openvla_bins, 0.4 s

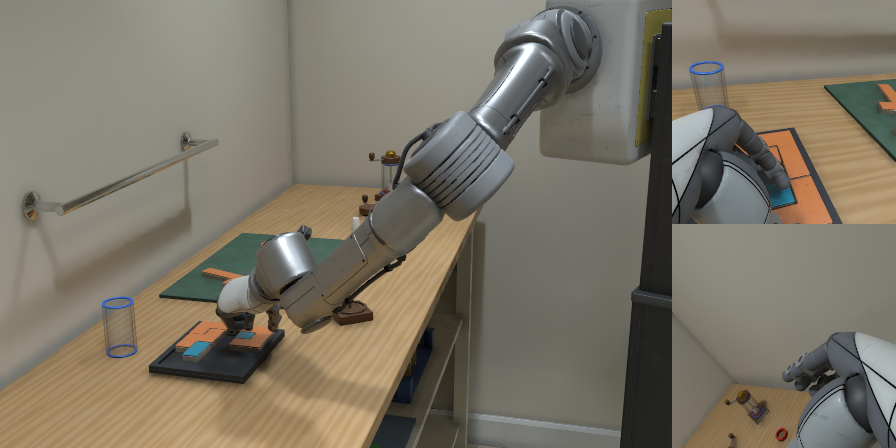R 563 -380 2017, -88 47 11, 3 -18 98, 104, tips 9 -10 133, 25 112 135, 7 113 135, -11 113 131. L -131 166 1438, 20 62 76, 96 3 -27, 20, tips 14 -25 134, 17 -76 135, 7 -47 77, -11 -44 71. Base. Camera 600, -1 -96 -27

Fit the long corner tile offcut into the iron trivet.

128 128 128 128 128 128 255 128 128 128 128 128 128 128 128 128 128 128 128 115 90 174 102 76 119 51 128 129 128 128 127 128 128 128 129 128 128 128 128 128 128
